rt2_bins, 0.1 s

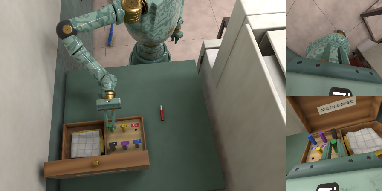R 296 -683 963, 65 -68 -34, -72 -70 0, 18. L 38 256 515, -1 1 -100, 99 -16 -1, 24. Base. Camera 738 -955 2086, -32 38 -87, 78 62 -2

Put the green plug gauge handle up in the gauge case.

0 128 127 127 128 128 128 254 128 128 128 128 128 128 200 128 128 128
